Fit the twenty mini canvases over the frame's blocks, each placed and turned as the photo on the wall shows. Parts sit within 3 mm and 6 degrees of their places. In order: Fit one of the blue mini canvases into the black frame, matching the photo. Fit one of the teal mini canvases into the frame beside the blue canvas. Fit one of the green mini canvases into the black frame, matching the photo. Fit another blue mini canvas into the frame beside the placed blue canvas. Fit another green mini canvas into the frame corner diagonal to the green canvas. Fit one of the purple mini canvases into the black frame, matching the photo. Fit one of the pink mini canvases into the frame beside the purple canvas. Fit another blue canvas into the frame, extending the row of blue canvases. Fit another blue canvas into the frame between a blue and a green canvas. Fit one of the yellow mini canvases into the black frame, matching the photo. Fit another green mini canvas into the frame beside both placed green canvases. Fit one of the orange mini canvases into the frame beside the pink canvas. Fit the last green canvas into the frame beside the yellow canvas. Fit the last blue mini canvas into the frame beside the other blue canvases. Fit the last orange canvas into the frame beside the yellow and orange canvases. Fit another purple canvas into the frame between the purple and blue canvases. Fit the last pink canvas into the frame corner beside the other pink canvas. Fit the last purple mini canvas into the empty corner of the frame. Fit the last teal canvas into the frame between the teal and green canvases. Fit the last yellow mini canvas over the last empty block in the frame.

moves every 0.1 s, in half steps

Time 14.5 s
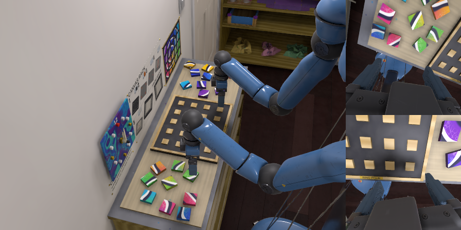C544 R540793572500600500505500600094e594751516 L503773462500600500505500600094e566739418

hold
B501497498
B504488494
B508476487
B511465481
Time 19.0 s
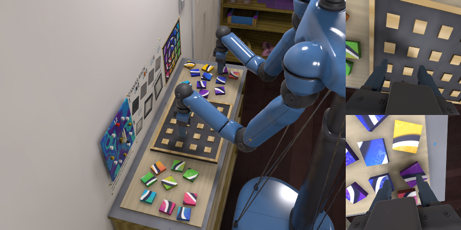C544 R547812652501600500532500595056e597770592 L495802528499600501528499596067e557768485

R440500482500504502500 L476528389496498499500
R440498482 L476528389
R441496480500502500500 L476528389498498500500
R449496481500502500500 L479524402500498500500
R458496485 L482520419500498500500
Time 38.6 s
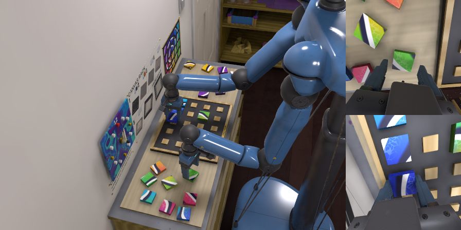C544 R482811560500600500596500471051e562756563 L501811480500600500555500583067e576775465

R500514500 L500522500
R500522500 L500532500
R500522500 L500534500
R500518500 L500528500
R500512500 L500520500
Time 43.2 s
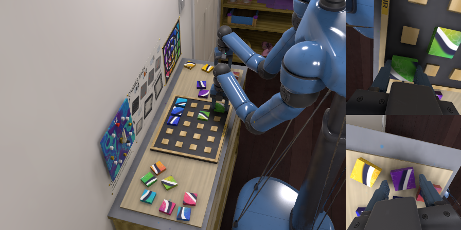C544 R551816659500600500600500510068e597769595 L540815577500600500404500529050e570764504

R500528500 L500518498
R500520500 L500512500
R502510500500500500479 L500508500500500500510
L500502500500500500506
hold
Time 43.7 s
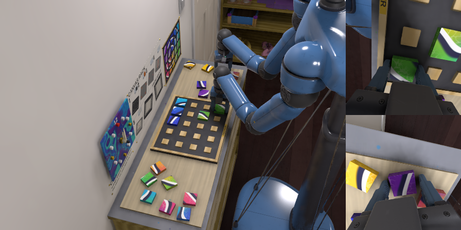C544 R551820659500600500600500510062e598769594 L540817577500600500404500529060e570764503

hold
hold
hold
R500494500 L500494500
R500486500500500500494 L500486500
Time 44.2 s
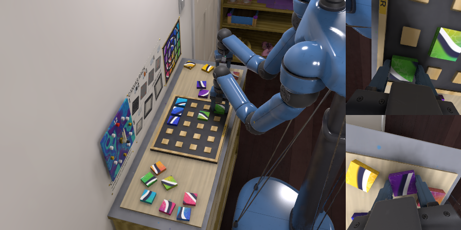C544 R551819659500600500600500510051e598769594 L540816577500600500404500529056e570764503

R500476500 L500478500
R500470500 L500474498
R493470484500496500500 L495478487500500500504
R483474462500490500500 L483486462
R469480430500484500500 L467494430500502500500
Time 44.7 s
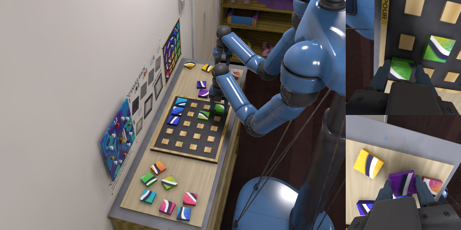C544 R548812653500600500599500515051e597769593 L538811572500600500404500529056e570766501

R455488399500476500500 L453496400500504500500
R447494381500472500500 L446498385
R445498378500470500500 L445498380500502500500
R447500381498470500500 L445500380500504500500
R447500383498470500500 L447500383498504502500
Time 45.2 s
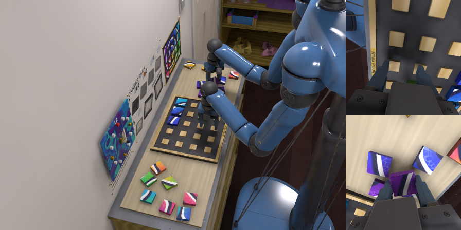C544 R534811621500600501591499540051e598773579 L523811540501600501405500532060e571773482

R447500383498470500500 L446500385498504502500
R445500380498470500500 L445500382
R445500380498472502500 L443500380498504500500
R445500380500470502500 L443500380
R445500380500470500500 L443500382498504502500
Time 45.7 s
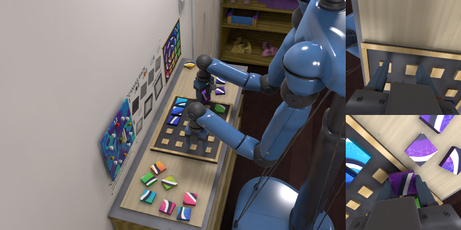C544 R519811589500600501576499565051e595773572 L507811508501600500406500535060e574775470

R445500380498470500500 L443500382500504502500
R443500380498470502500 L443502382500504500500
R443500380498470502500 L443502382
R445500380498470500500 L443500380498502502500
R445500380500470500500 L443498380498504502500
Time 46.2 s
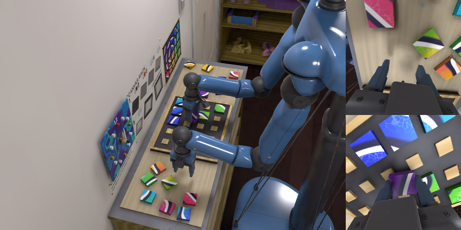C544 R504811556500600501555499583051e583769563 L492811475500600501407500538060e569774465

R445498380500472502500 L443500382
R443498380498472502500 L441500380498504502500
R447498389498472500500 L445500389
R456498405500476500500 L454500405498502500500
R466498430500482502500 L464498427498502500500
